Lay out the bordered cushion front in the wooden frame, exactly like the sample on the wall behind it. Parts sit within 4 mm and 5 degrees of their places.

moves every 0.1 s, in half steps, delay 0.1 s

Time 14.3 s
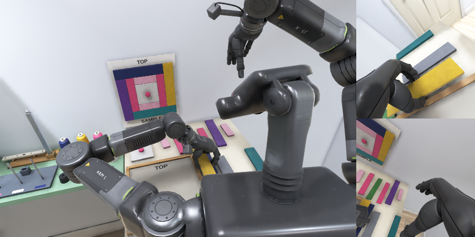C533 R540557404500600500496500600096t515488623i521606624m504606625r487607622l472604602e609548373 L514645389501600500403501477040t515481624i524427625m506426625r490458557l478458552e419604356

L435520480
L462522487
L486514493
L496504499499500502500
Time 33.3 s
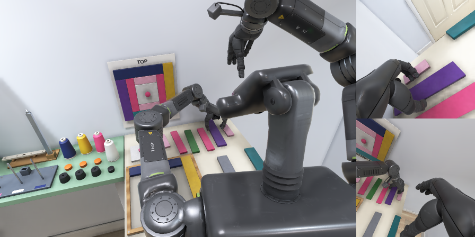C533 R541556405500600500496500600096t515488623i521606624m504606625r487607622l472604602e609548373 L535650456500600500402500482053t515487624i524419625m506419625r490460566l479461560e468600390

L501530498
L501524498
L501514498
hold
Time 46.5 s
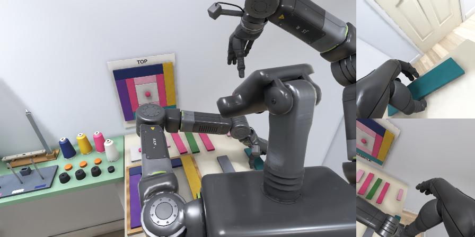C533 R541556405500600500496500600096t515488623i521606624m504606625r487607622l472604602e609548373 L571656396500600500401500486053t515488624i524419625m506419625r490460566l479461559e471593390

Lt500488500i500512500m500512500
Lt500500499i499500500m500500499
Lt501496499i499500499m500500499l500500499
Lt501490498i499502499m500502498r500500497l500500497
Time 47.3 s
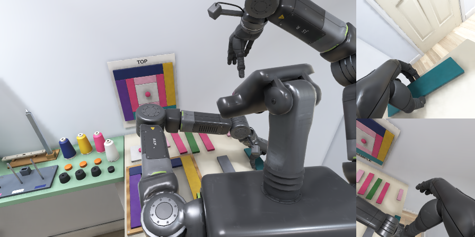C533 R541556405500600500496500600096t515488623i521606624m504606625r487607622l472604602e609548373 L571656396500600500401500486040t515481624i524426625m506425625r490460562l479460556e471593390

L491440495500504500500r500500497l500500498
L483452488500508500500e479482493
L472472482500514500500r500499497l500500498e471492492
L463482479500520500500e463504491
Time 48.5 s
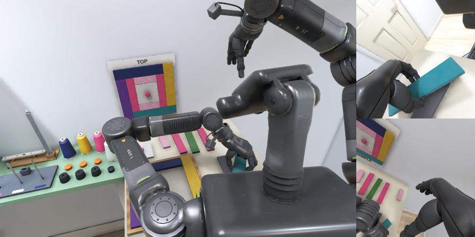C533 R541556405500600500496500600096t515488623i521606624m504606625r487607622l472604602e609548373 L544644381504600499407504536040t515481624i524426625m506426625r490457556l478458551e446599381

L432498459497538497500
L432500459497540497500
L433498462497540497500
L433498462496540499500
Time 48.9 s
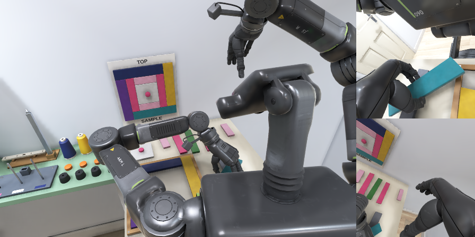C533 R540556404500600500496500600096t515488623i521606624m504606625r487607622l472604602e609548373 L531644373507600496420508559040t515481624i524426625m506426625r490457556l478458551e437604375

L432498459496538499500e467508472
L433498460498538499500e469504472
L431498461498538499500e472504471
L433498462496540499500e474506472
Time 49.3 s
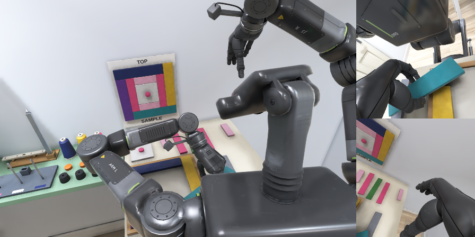C533 R540557405500600500496500600096t515488623i521606624m504606625r487607622l472604602e609548373 L517644366507599492439510579040t515481624i524426625m506426625r490457556l478458551e429606369

L433500460496540501500e476506473
L433500460496540501500e476504472
L430502459496538501500
L424506457496534501500
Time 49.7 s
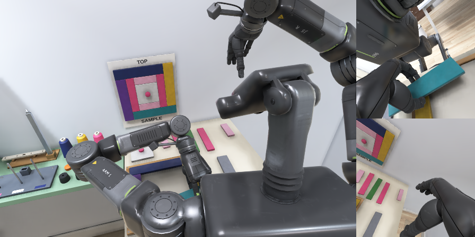C533 R540556404500600500496500600096t515488623i521606624m504606625r487607622l472604602e609548373 L503644358506599488463513592040t515481624i524426625m506426625r490457556l478458551e424607363

L430512459497526501500
L449518470499516502500
L474516483499508502500
hold
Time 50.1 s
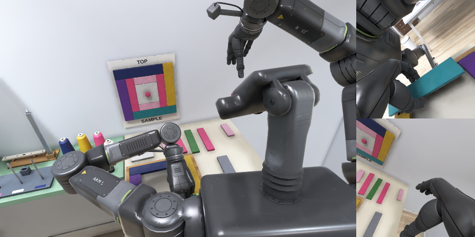C533 R540556404501600500496500600096t515488623i521606624m504606625r487607622l472604602e609548373 L490647351504599486478514596040t515481624i524426625m506426625r490457556l478458551e417609353

L501500498
hold
hold
hold
hold
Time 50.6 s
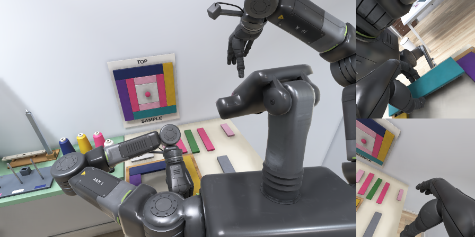C533 R540556405500600500496500600096t515488623i521606624m504606625r487607622l472604602e609548373 L489648350503599486478515597040t515481624i524426625m506426625r490457556l478458551e417610353

hold
L504498499
hold
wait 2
L501502498501500498500
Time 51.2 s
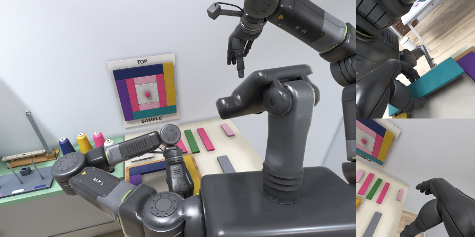C533 R540556405500600500496500600096t515488623i521606624m504606625r487607622l472604602e609548373 L490648350503599486478515597040t515481624i524426625m506426625r490457556l478458551e417610353

L501508496501500496500
L501512496
L501512498
L500510500
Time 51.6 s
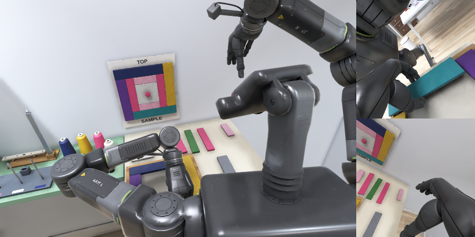C533 R540556404500600500496500600096t515488623i521606624m504606625r487607622l472604602e609548373 L489650350505599486479515597040t515481624i524426625m506426625r490457556l478458551e416611352

L500508500
L501508498
L501508498
L501506498
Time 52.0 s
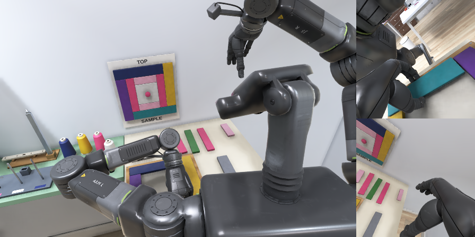C533 R540556405500600500496500600096t515488623i521606624m504606625r487607622l472604602e609548373 L489652350505599486479515597040t515481624i524426625m506426625r490457556l478458551e416612351

hold
hold
hold
Lt501494499i500503500m500503499
Lt500501500i500501500m500501500
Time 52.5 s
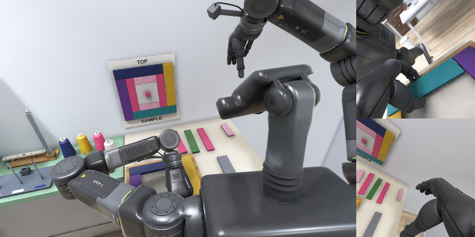C533 R540556404500600500496500600096t515488623i521606624m504606625r487607622l472604602e609548373 L489653350505599486479514597040t515481624i524426625m506426625r490457556l478458551e416612351

Li500499500m500499500
Lt500501500i500498500m500498500
Lt500502500i500498500m500498500
Lt500503500i500497500m500497500
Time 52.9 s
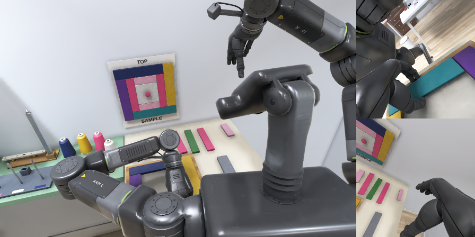C533 R540556405500600500496500600096t515488623i521606624m504606625r487607622l472604602e609548373 L489653350505599486479514597043t515483624i524424626m507424626r490457556l478458551e416612351

Lt500504500i500497500m500497500
Lt500504500
Lt500504500
hold
L503498497497500501500t500503500
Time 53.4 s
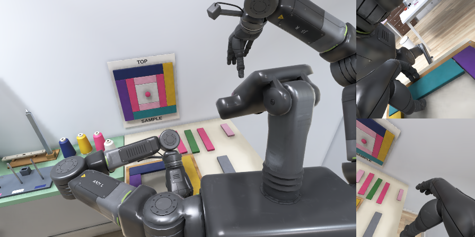C533 R540556404500600500496500600096t515488623i521606624m504606625r487607622l472604602e609548373 L489653350505599486479515597050t515486624i524421625m507421626r490457556l478458551e416612351

L505496493493500502500
L503496491493500502500
hold
Lt500499500
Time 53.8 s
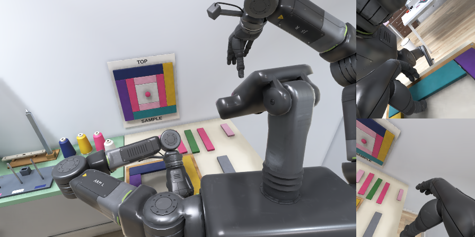C533 R540556405500600500496500600096t515488623i521606624m504606625r487607622l472604602e609548373 L489653349504598483478518596053t515489624i524421625m507421626r490457556l478458551e417612352

hold
hold
L501498504t500494501i499503500m500503500r500503510l501503509
L500494513t500495500m500503499l501503508e501490504
L499472515502500501500t501491500i499505500m500505499r500501505l501501504
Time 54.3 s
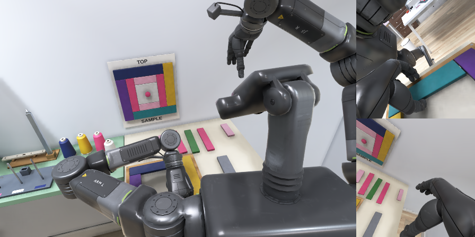C533 R540556404500600500496500600096t515488623i521606624m504606625r487607622l472604602e609548373 L489653350504598483478518596048t515485625i524423626m507422626r490459561l479460556e417612352

L500454513506498502500t501488498i500506499m500506498r500500497l500499498
L507460523506490502500t499500500i500499500m500499500r500500502l500500502
L516482539504478501500t499504500m500497501r500500502l500500502
L523496557504468501500
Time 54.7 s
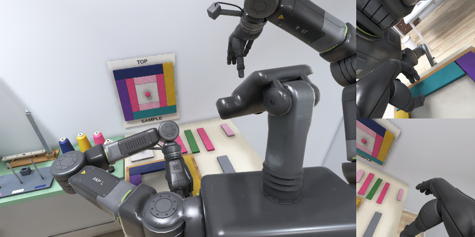C533 R540556404500600500496500600096t515488623i521606624m504606625r487607622l472604602e609548373 L490646355504599486474515595038t515478624i523426625m507426624r490460564l479461558e417609353

L528498567504464501500r500500501l500500501
L528496571504462501500
L528496571504462501500e511494517
L528496571506462502500e511492517
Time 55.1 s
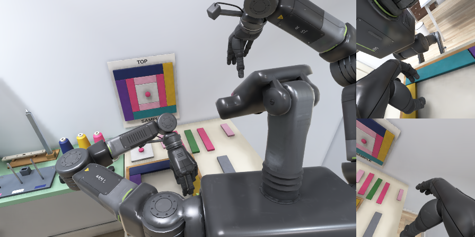C533 R540557405501600500496500600096t515488623i521606624m504606625r487607622l472604602e609548373 L495646368506599489451513586043t515482624i523424625m507424625r490460566l479461560e419609356

L528498571506462502500e514492520
L529498569503462503500
L528498571503462503500
L528496571503460503500
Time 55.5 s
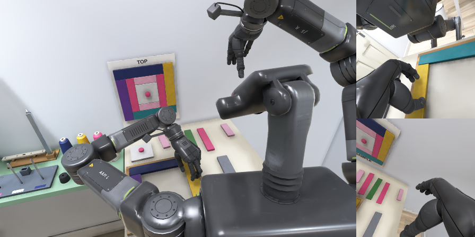C533 R540557405500600500496500600096t515488623i521606624m504606625r487607622l472604602e609548373 L500646383506600493429510570044t515482624i523424625m507424625r490460566l478461560e422608360

L526496571503462503500
L526496571505462504500e518490521
L528496571505462504500e518488521
L529496569503462503500e520490522
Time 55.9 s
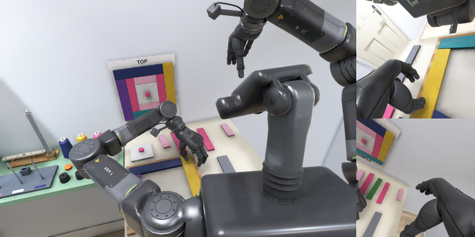C533 R540556404501600500496500600096t515488623i521606624m504606625r487607622l472604602e609548373 L505646398505600496413507549044t515482624i523424625m507424625r490460566l478461560e426607365

L529498569503462503500
L528496571503462503500
L530496572503462503500
L530496572501460503500
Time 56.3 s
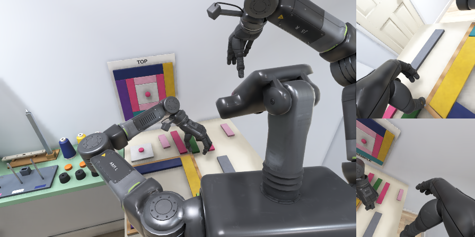C533 R540556405501600500496500600096t515488623i521606624m504606625r487607622l472604602e609548373 L511645413504600499403504524044t515482624i523424625m507424625r490460566l479461560e430605369

L528496571501460504500e533486528
L528496571501462504500e533482526
L529498574502462505500e540484531
L532506579503464503500e546492533
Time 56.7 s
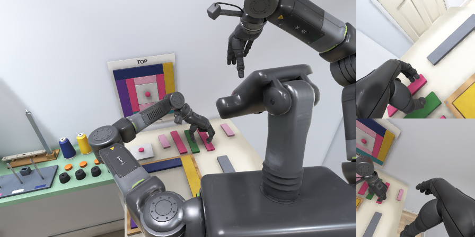C533 R540556405501600500496500600096t515488623i521606624m504606625r487607622l472604602e609548373 L516645428502600499400501497044t515482624i523424625m507424625r490460566l478461560e437603375

L531514581501470503500e553498535
L525520562502480501500
L516524539502490501500
L507514515502496501500
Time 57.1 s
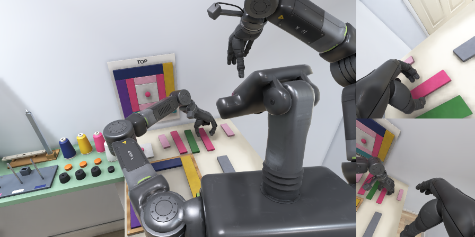C533 R541557405500600500496500600096t515488623i521606624m504606625r487607622l472604602e609548373 L521649442500600500402500479044t515482624i523424625m507424625r490460566l479461560e446602382

L503504503
hold
hold
hold
L501510498
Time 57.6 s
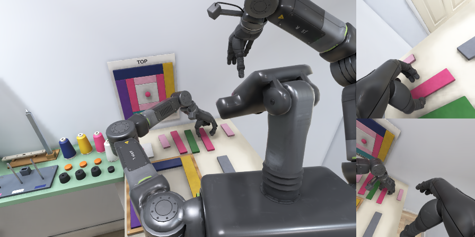C533 R540556404500600500496500600096t515488623i521606624m504606625r487607622l472604602e609548373 L522650444500600500402500478044t515482624i523424625m507424625r490460566l479461560e448603383

L501522498
L501528498
L501522498
L501512498
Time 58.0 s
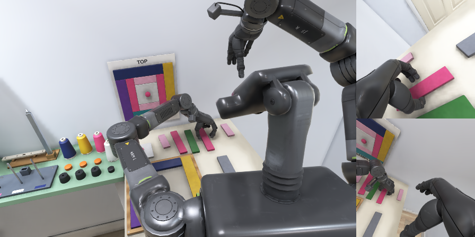C533 R541556405500600500496500600096t515488623i521606624m504606625r487607622l472604602e609548373 L522654444500600500402500478044t515482624i523424625m507424625r490460566l479461560e448605382

hold
hold
Lt500497500i500503500m500503500
Lt500492500i500509500m500509500
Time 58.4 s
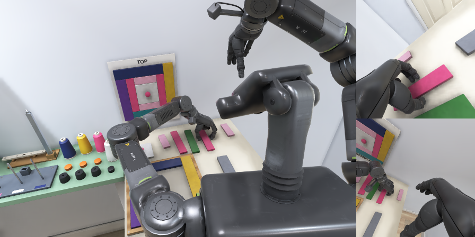C533 R541556404500600500496500600096t515488623i521606624m504606625r487607622l472604602e609548373 L522656444500600500402500478043t515482624i523424625m507424625r490460566l479461560e448606382

Lt500488500i500512500m500512500
Lt500489500i500511500m500511500
Lt500500499i500501499m500501499
Lt501494498i500501498m499502498r500500499l500500499
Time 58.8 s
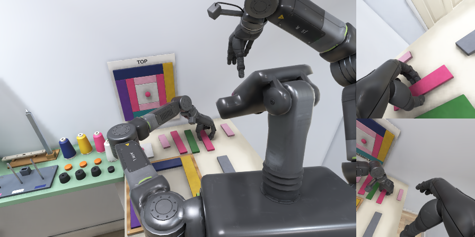C533 R541556404500600500496500600096t515488623i521606624m504606625r487607622l472604602e609548373 L522656444500600500402500478030t514477625i524432626m507432627r490460566l479461560e448606382

Lt501489497i499503498m499503497r500500497l501500497
L501498498t502488498i499505499m500505498
L501492496t501489498r500500497l501499497
L499468496r500500497
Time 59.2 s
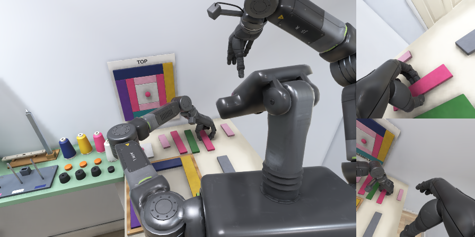C533 R540556405500600500496500600096t515488623i521606624m504606625r487607622l472604602e609548373 L522656444500600500402500478030t515476624i523431625m506431625r491460563l479461557e448606382

L498442493l500500498
L493442483r499500497l500500498
L488460468e476476485
L480478455r500499497l500499498e460484474
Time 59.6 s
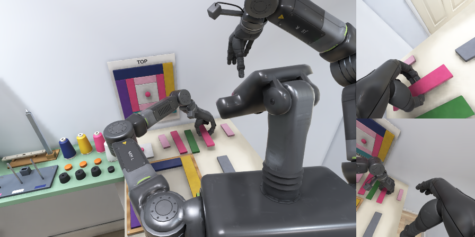C533 R541556404500600500496500600096t515488623i521606624m504606625r487607622l472604602e609548373 L521647442500600500402500478030t515476624i523431625m507431625r490460560l479460554e446603382

L472484441e450490466
L462490419r500499498l500499498e433494449
L454492401502500501500e423496435
L449496391e419498423
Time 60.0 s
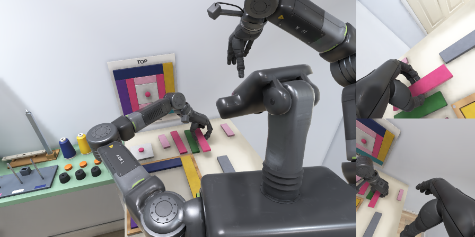C533 R541557405500600500496500600096t515488623i521606624m504606625r487607622l472604602e609548373 L514645429500600501403500478030t515476624i523431625m507431625r490459557l478459552e436600374

L449496391502500501500r500499499l500499499e426502419
L449498391502500501500e429506412
L449498391e434506405
L450500394502502501500e444506404
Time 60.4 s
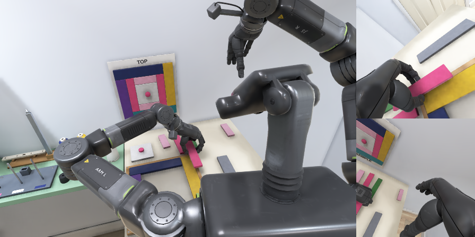C533 R540556404500600500496500600096t515488623i521606624m504606625r487607622l472604602e609548373 L503644407500600503403500477030t515476624i523431625m507431625r490458556l478458551e420600358

L450500394e451506398
L451504396502500501500
L455508404
L468516427
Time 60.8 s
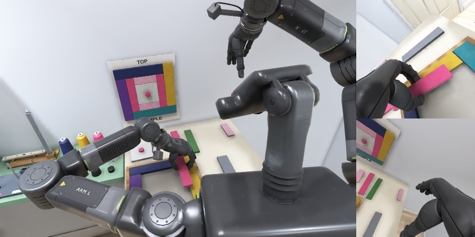C533 R540556404500600500496500600096t515488623i521606624m504606625r487607622l472604602e609548373 L493645386500600505403501478030t515476624i523431625m507431625r490458556l478458551e409601336

L480520453
L492514480
hold
hold
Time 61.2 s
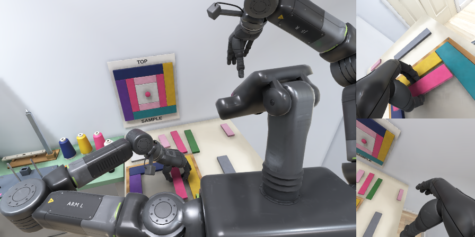C533 R540556405500600500496500600096t515488623i521606624m504606625r487607622l472604602e609548373 L489648378499600505403501478030t515476624i523431625m507431625r490458556l478458551e406604324

hold
hold
L501502496499500502500
L501508496
L501512498
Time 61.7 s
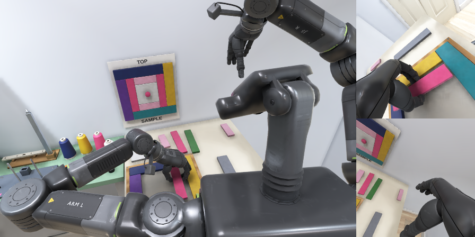C533 R540556404500600500496500600096t515488623i521606624m504606625r487607622l472604602e609548373 L489649378499600505403500478030t515476624i523431625m507431625r490458556l478458551e406604324

L503510499
L503508497
L504508495
L501510496
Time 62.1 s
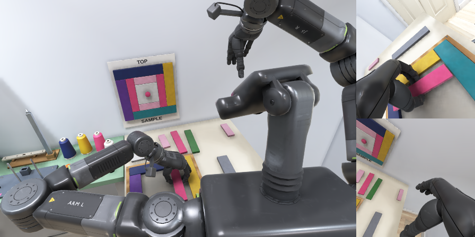C533 R540556405500600500496500600096t515488623i521606624m504606625r487607622l472604602e609548373 L489651378499600504402500478030t515476624i523431625m507431625r490458556l478458551e406604324

L501510498498500499500
L500510500494500498500
L502508501492500499500
L502504501
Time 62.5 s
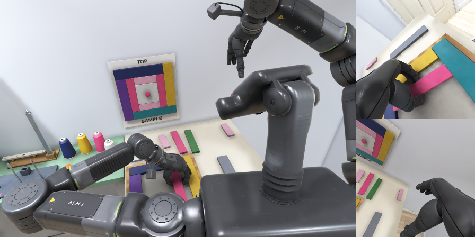C533 R540556404500600500496500600096t515488623i521606624m504606625r487607622l472604602e609548373 L489654377499600503402500478030t515476624i523431625m507431625r490458556l478458551e406605324

hold
hold
L501498498501500498500t500495499i500503500m500502500
L501498498502500494500t500501500i500501500m500501500
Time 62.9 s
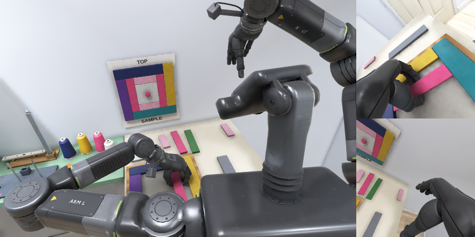C533 R540556404500600500496500600096t515488623i521606624m504606625r487607622l472604602e609548373 L489654378500600500402500478030t515476624i523431625m507431625r490458556l478458551e406605325

L501498498502500494500i500499500m500499500
L501496498503500492500t500502500i500498500m500498500
L499496497503500484500t500502500i500497500m500498500
L499494497504500476500t500503500i500497500m500497500
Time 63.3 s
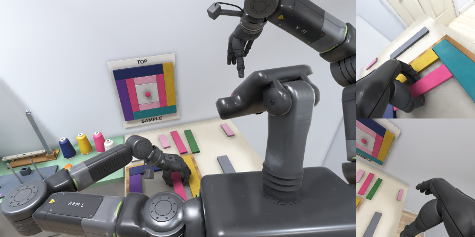C533 R540556405500600500496500600096t515488623i521606624m504606625r487607622l472604602e609548373 L489654378505600501403505478034t515478624i524429626m507429625r490458556l478458551e406605323

L497492497506500470500t500503500
L499492497507500468500
L508494501506500477500t501502500
L522496503503500486500
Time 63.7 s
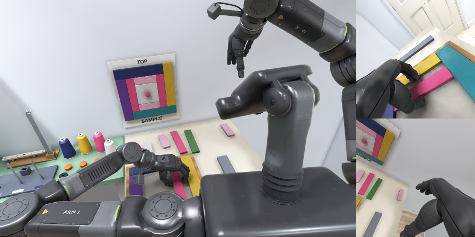C533 R540556404500600500496500600096t515488623i521606624m504606625r487607622l472604602e609548373 L489653377524597505406525479039t515481624i524427626m507427625r490458556l478458551e405605314

L532498507
L533498507
L524498504
hold
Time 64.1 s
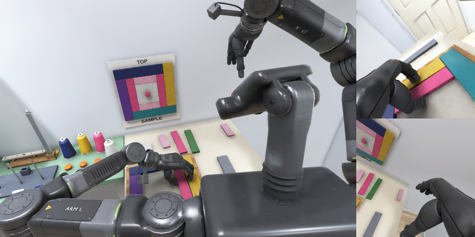C533 R540556405500600500496500600096t515488623i521606624m504606625r487607622l472604602e609548373 L495652379528596506407528479040t515482624i524427626m507427625r490458556l478458551e405606317

L503498497t500499501
hold
Lt500498500
L499500497t500501500i500497500m500497500r500500503l501502502
L491500497r500501504l500501502
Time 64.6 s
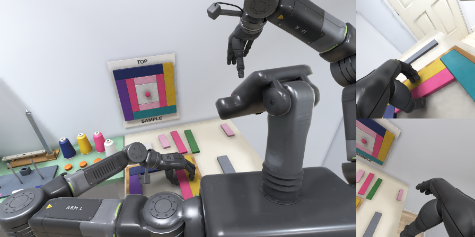C533 R540556404501600500496500600096t515488623i521606624m504606625r487607622l472604602e609548373 L495652379528596506407529479040t515482625i524427626m507427625r490458556l478458551e405606318

L487486495501500503500r500502508l500501504
L489462496499500508500t500503500r500501506l500501503
L496454511499500510500t500501500m499500500l501502504
L499470540499498510500r500500502l501502503
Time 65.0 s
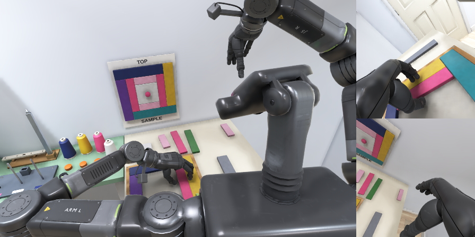C533 R540556405500600500496500600096t515488623i521606624m504606625r487607622l472604602e609548373 L493649378526596506406527479044t515483624i524424626m507424626r490460563l478460555e405605316

L501488570496496511500r500500502l501501503e512492576
L499496595496496511500l500500502e517488591
L498496603497496514500
L497496605497496514500l500500501
